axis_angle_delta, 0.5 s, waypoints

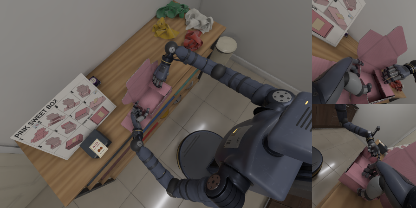R 599 -62 937, -1 7 -100, -16 98 7, 40, tips 15 19 125, 21 74 125, 4 75 125, -13 75 121, -27 77 109. L 581 134 929, 7 -99 -11, -100 -8 6, 38, tips 18 -20 124, 20 -103 125, 6 -43 74, -10 -40 66, -21 -39 59. Base. Camera 310 287 1749, 26 -25 -93, -76 -65 -4

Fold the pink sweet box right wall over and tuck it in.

right position: 0.3 -0.5 -3.4; rotation: -0.85 -0.16 0.50 4.5; gripper: 4.2; thumb: 0.0 0.0 0.0; index: 0.0 0.0 0.0; middle: 0.1 0.0 0.0; ring: 0.0 -0.1 0.0; little: 0.0 0.0 0.0
left position: 0.1 0.0 -0.5; rotation: -0.35 0.93 -0.08 0.8; gripper: 3.9; thumb: -0.3 0.1 0.0; index: -0.2 -0.1 0.0; middle: 0.1 0.0 0.0; ring: 0.0 0.0 0.0; little: 0.0 0.0 0.0
